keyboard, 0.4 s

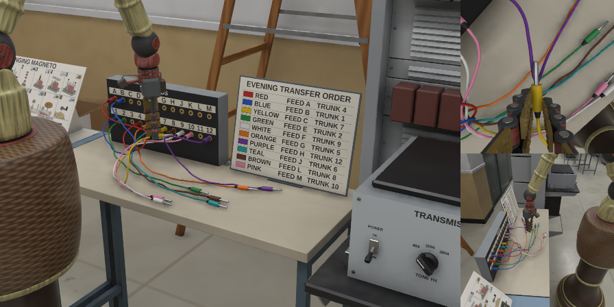R -238 643 1823, 4 100 0, 26 -1 -97, 12. Base. Camera 803, 0 36 93, 100 1 0

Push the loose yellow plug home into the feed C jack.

> a55 r22 w80 q18 x12
